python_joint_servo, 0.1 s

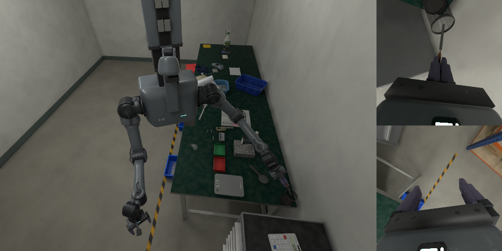R joints 12 1 2 88 30 -96 126, 511 -301 189, 9 4 -99, 37 -93 0, 94. L joints -12 41 10 83 -7 -28 18, 507 640 216, 72 40 -57, -13 88 45, 7. Torso joints 592. Base. Camera 885 -97 1346, -68 16 -72, 24 97 -1
right.servo_j([0.216, 0.024, 0.039, 1.544, 0.517, -1.682, 2.203])
right.gripper.move(0.094)
left.servo_j([-0.205, 0.711, 0.170, 1.452, -0.125, -0.494, 0.311])
left.gripper.move(0.007)
torso.move(0.592)
base.move(0.000, 0.000, 0.000)

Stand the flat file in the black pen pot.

left.servo_j([-0.137, 0.682, 0.107, 1.309, -0.078, -0.401, 0.264])
left.gripper.move(0.000)
